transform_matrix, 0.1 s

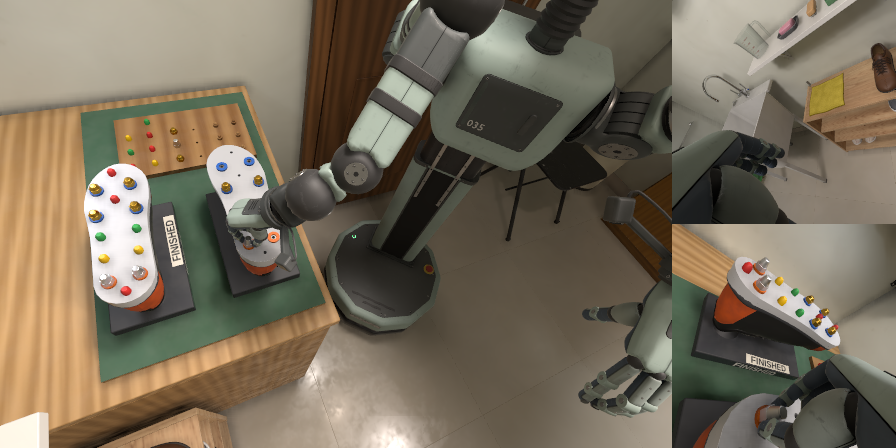R 511 -337 189, 0 0 -100, 9 -100 0, 2, tips 12 29 104, 13 51 105, 5 38 53, -8 36 47. L 546 136 379, 0 0 -100, -100 0 0, 81, tips 13 10 103, 18 -89 104, 3 -89 105, -11 -90 102. Base. Camera 750 -158 737, -53 -8 -84, -38 91 15
right matrix: 0.996 0.092 0.003 0.511 0.092 -0.996 0.000 -0.337 0.003 0.000 -1.000 0.189; gripper: 0.002; thumb: 0.012 0.029 0.104; index: 0.013 0.051 0.105; middle: 0.005 0.038 0.053; ring: -0.008 0.036 0.047
left matrix: 0.000 -1.000 -0.002 0.546 -1.000 0.000 0.000 0.136 0.000 0.002 -1.000 0.379; gripper: 0.081; thumb: 0.013 0.010 0.103; index: 0.018 -0.089 0.104; middle: 0.003 -0.089 0.105; ring: -0.011 -0.090 0.102
base: 0.000 0.000 0.000

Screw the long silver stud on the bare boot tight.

right matrix: 0.999 0.040 0.002 0.510 0.040 -0.999 0.000 -0.337 0.002 0.000 -1.000 0.189; gripper: 0.000; thumb: 0.017 0.060 0.088; index: 0.019 0.021 0.089
left matrix: 0.000 -1.000 -0.001 0.546 -1.000 0.000 0.000 0.136 0.000 0.001 -1.000 0.379
